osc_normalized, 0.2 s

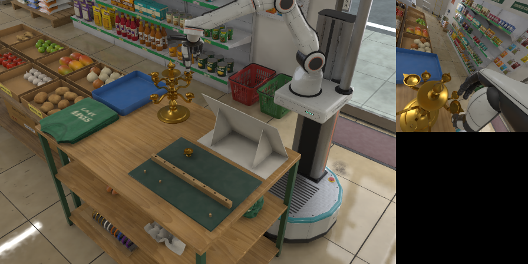R 459 -470 1119, 3 -3 -100, -69 -73 0, 53, tips 21 29 177, 34 103 178, 8 103 178, -14 58 92, -31 57 82. Base. Camera 1700 793 2041, -57 -55 -61, -69 73 -1

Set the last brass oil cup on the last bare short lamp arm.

[0.058, 0.049, 0.097, 0.000, -0.002, 0.021, 0.15, 0.005, -0.018, 0.000, -0.006, 0.022, 0.000, 0.006, 0.018, 0.000, 0.000, -0.006, 0.008, -0.001, -0.004, 0.008, 0.000, 0.000, 0.000]
